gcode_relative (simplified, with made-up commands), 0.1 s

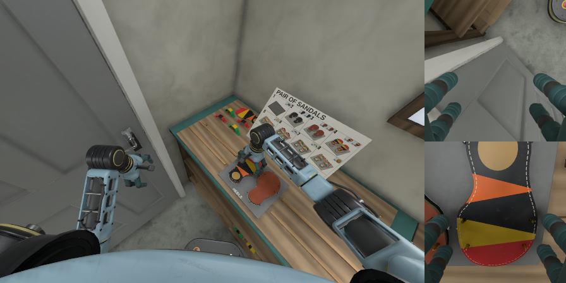R 501 -133 916, 1 0 -100, 70 71 1, 93, tips 18 -54 131, 19 55 131, -19 55 131, -19 -56 130. L 363 316 999, 26 0 -97, -97 0 -26, 76, tips 18 47 131, 19 -46 131, -19 -46 131, -19 47 131. Base. Head 6 53. Camera 126 9 1566, 60 7 -80, 11 -99 0

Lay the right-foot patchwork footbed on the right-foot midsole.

T1 G91 G1 X-5.4 Y-7.3 Z18.2 A0.0 B-0.1 C-1.7 S92.2
T2 G91 G1 X0.0 Y0.0 Z0.0 A0.0 B0.0 C0.0 S76.4
